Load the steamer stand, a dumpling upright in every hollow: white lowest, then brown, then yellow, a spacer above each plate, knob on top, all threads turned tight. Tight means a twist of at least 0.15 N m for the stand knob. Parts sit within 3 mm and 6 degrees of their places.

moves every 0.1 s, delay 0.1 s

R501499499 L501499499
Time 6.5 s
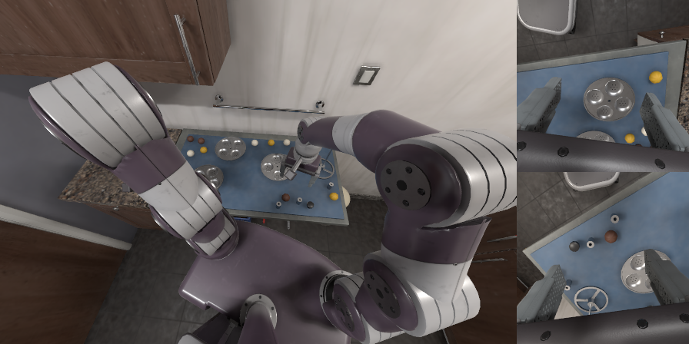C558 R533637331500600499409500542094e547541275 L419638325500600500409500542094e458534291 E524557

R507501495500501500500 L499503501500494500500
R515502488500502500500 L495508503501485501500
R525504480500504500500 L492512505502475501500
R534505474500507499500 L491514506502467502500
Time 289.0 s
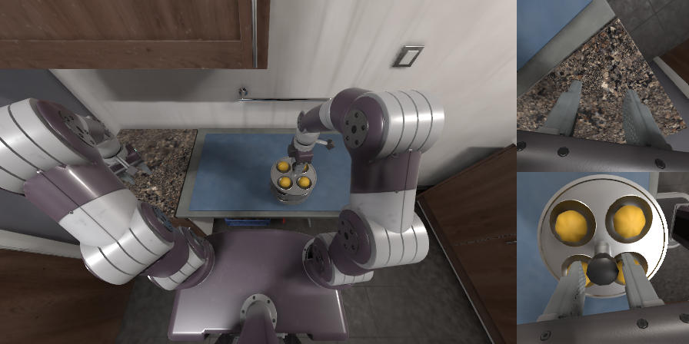C558 R536646349500600500532500405044e543543297 L391636333494600506425500434049e433541286 E500557

R501499499501465500500
R501499499501477500500
R501499499500487500460
R501499499500495500460
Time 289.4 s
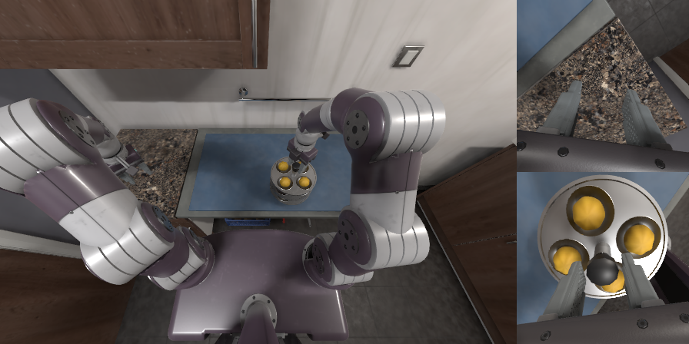C558 R537646349500600500565500424034e543543296 L391636333494600506425500434049e433541286 E500557

R501500499500499500466
hold
R501500499500504500500
R501501499500524500500
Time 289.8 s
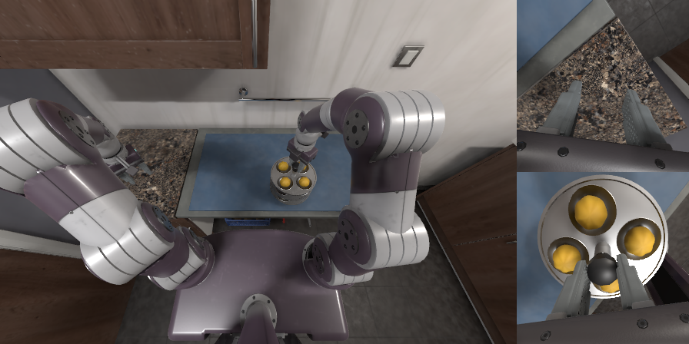C558 R537646349500600500564500423033e543543297 L391636333494600506425500434049e433541286 E500557

R501501499500545500500
R501502498500554501500
R501502498500556501500
R501502498500557501500
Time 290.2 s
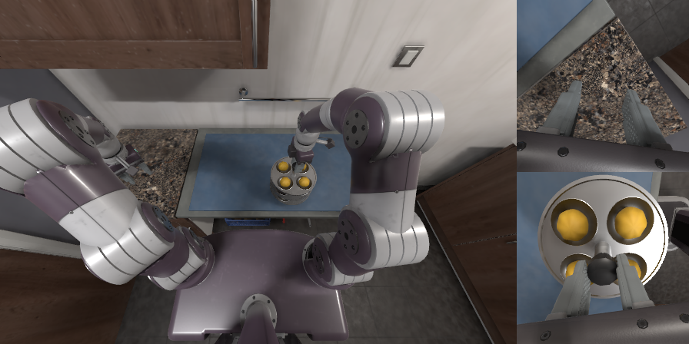C558 R537646349500600500495500400033e543543296 L391636333494600506425500434049e434541285 E500557

R501502498500557501500
R501502498500556501500
R501503498500556501500
R501503498500557500500
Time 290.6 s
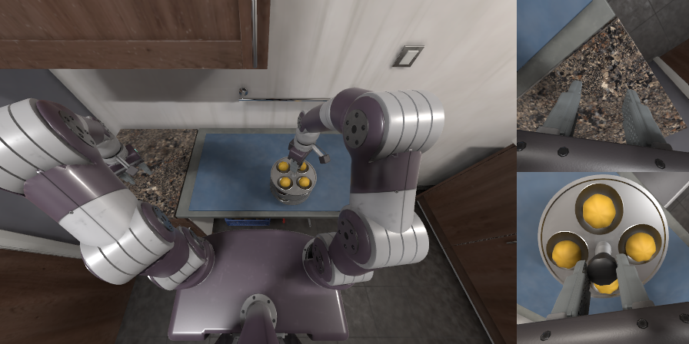C558 R537646349500600500421500439033e543543297 L391636333494600506425500434049e433541286 E500557

R501503498500557500500
R501503498500556501500
R501503498500556501500
R500503498500556500500
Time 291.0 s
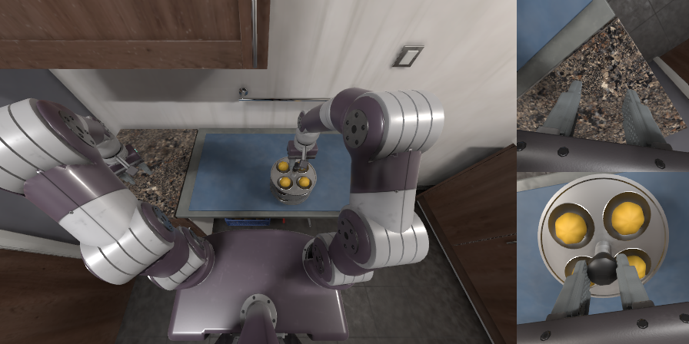C558 R537646349500600500402500520033e543543297 L391636333494600506425500434049e434541286 E500557

R500504498500556501500
R500504498500557501500
R500504498500555501500
R500505498500545501500
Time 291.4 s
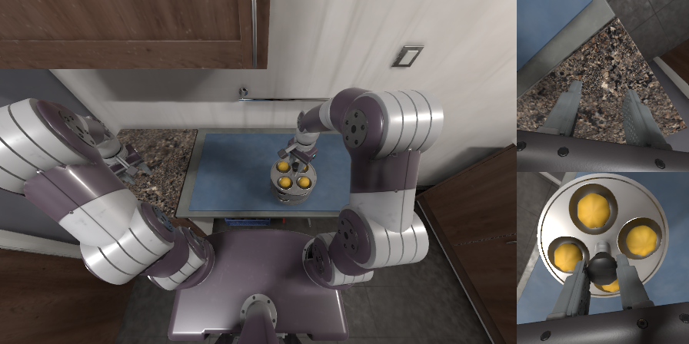C558 R537646349500600500450500586033e543543297 L391636333494600506425500434049e433541286 E500557

R500505498500535501500
R500505498500529501500
R500505498500524501500
R500505498500520500500
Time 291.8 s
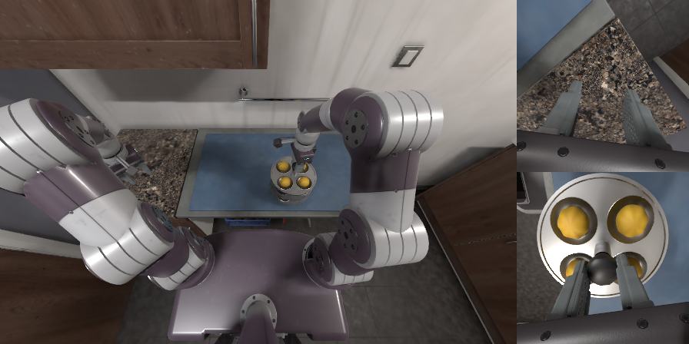C558 R537646349500600500495500600033e543543297 L391636333494600506425500434049e433541286 E500557

R500505498500516500500
R500505498500512501500
R500505498500509501500
hold
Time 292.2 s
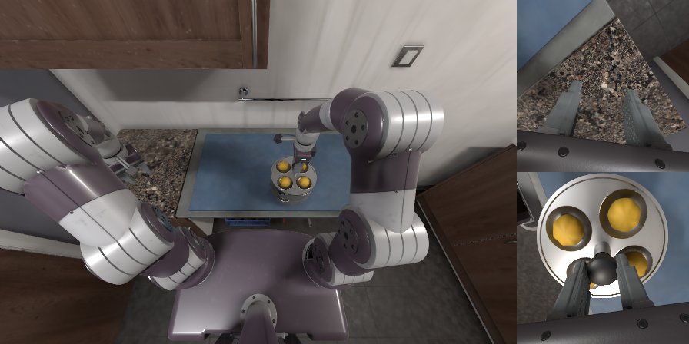C558 R537646349500600500510500600033e543543297 L391636333494600506425500434049e433541286 E500557

hold
R500505498500509500500
R500505498500516500500
R500505498500516500500
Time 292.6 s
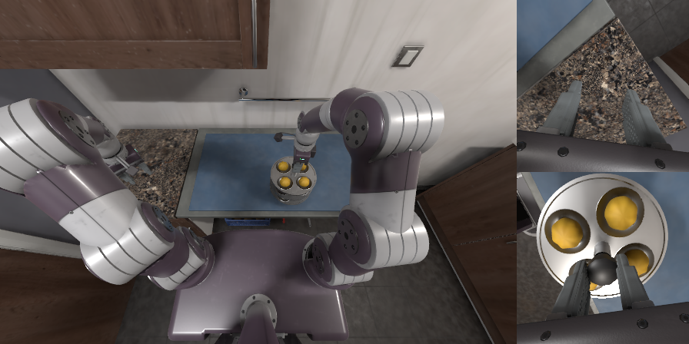C558 R537646349500600501524499597033e543543297 L391636333494600506425500434049e433541286 E500557

R500505498500513501500
R500505498499510501500
R500505498499507500500
hold
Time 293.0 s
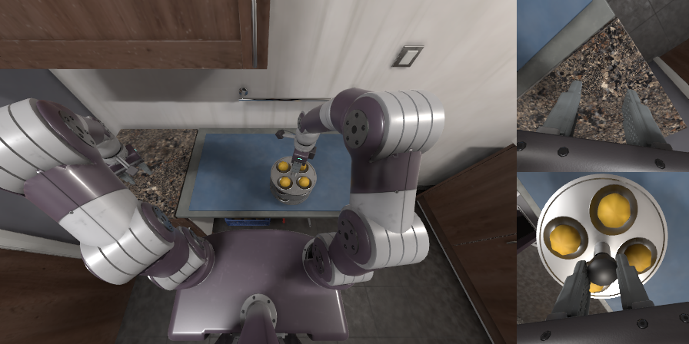C558 R537646349500600501534499594033e543543297 L391636333494600506425500434049e433541286 E500557

hold
R500505498500509501500
R500505498500516501500
R500505498499517500500
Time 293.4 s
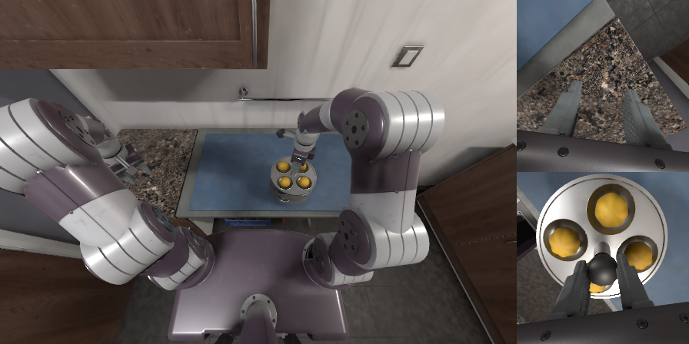C558 R537646349500600501543499590033e543543297 L391636333494600506425500434049e433541286 E500557

R500505498499514500500
R501505499500510500500
R502505499500506500500
hold
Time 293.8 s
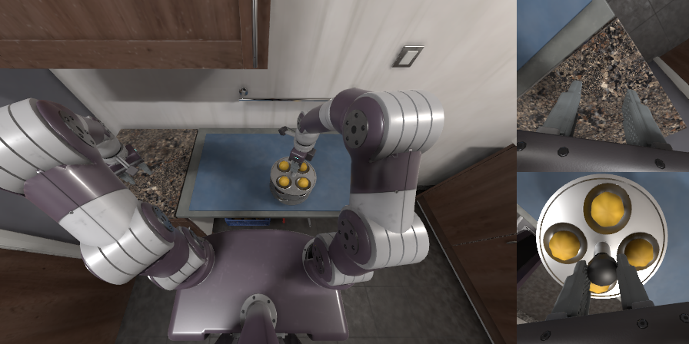C558 R537646349500600501555499583033e543543297 L391636333494600506425500434049e434541286 E500557

hold
R501504499499502500523
R501501499
R501494499
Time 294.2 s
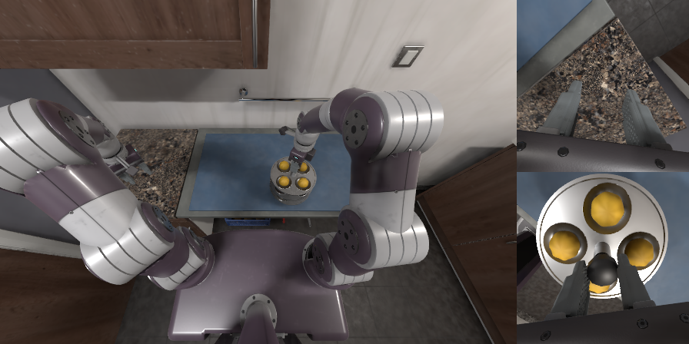C558 R536647349500600500556500583056e543544297 L391636333494600506425500434049e433541286 E500557

R502483499
R509476497
R518475495
R532484492
